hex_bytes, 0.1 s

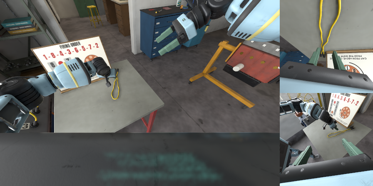R 88 186 404, -77 64 0, 1 0 100, 100. L -214 478 518, -2 86 51, -100 0 -5, 40. Base. Head 0 52. Camera 1418, 0 79 62, 100 0 0

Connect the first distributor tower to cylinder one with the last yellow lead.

8008008008008008001688468008798007FC809CCA800800800800800
